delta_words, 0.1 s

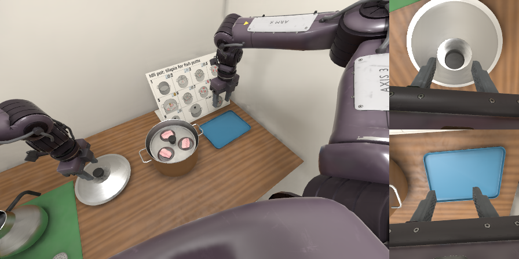R 119 440 505, 0 100 0, 83 0 57, 59. L -385 527 225, 0 100 0, -18 0 98, 58. Base. Camera 622, 0 79 62, 100 0 0

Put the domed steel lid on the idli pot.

R right 0 L right 1 down 1 away 1 tipaway 0 B500500500
